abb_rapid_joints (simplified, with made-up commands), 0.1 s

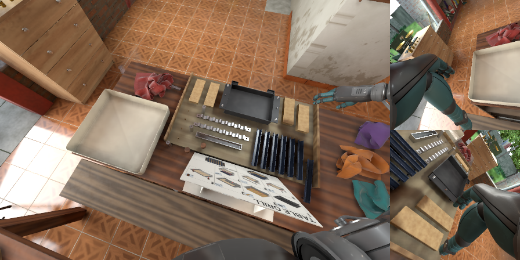R joints -26 68 38 73 106 -79 -95, 398 -686 1014, 23 -14 -96, 53 85 0, 87, tips 15 -5 124, 23 95 126, 6 99 125, -9 40 67. L joints 1 66 37 120 72 -98 15, 422 476 1227, 0 0 -100, -100 0 0, 96, tips 15 12 123, 21 -106 124, 4 -106 125, -13 -107 122. Torso joints 503. Base. Head -15 68. Camera 215 -15 1562, 36 -10 -93, -26 -97 0
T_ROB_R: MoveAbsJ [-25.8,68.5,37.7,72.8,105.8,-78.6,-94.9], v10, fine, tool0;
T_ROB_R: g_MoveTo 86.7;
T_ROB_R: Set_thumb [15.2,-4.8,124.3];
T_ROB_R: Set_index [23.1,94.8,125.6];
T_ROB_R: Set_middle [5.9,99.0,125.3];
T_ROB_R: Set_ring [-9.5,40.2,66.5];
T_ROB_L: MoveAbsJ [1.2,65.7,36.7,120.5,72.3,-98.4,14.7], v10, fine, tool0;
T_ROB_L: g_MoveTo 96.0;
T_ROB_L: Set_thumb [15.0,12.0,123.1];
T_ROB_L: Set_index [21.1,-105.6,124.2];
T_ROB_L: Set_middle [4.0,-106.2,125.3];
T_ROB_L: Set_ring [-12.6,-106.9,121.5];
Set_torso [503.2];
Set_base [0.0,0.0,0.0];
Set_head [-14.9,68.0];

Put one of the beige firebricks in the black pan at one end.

T_ROB_R: MoveAbsJ [-24.3,65.6,34.5,72.3,104.6,-75.0,-98.7], v150, fine, tool0;
T_ROB_R: g_MoveTo 69.5;
T_ROB_R: Set_thumb [15.2,6.2,124.3];
T_ROB_R: Set_index [24.1,90.8,125.6];
T_ROB_R: Set_middle [5.9,88.0,125.3];
T_ROB_R: Set_ring [-9.5,40.2,66.4];
Set_base [0.0,-0.1,0.0];
